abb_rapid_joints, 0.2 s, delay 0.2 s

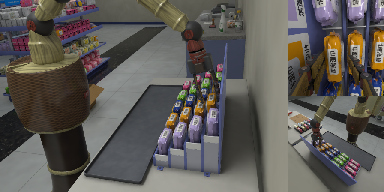R joints 14 50 22 56 3 38 82, 832 -184 216, 24 -3 -97, -96 14 -24, 52. Torso joints 406. Base. Camera 780 -1194 678, -20 89 -40, 98 17 -10
MoveAbsJ [13.6,49.8,22.0,56.2,2.8,37.7,82.4], vmax, fine, tool0;
g_MoveTo 51.9;
Set_torso [405.9];
Set_base [0.0,0.0,0.0];

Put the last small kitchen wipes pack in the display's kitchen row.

MoveAbsJ [13.7,43.6,22.8,61.0,2.3,39.3,82.7], vmax, fine, tool0;
Set_base [-0.1,0.0,0.0];
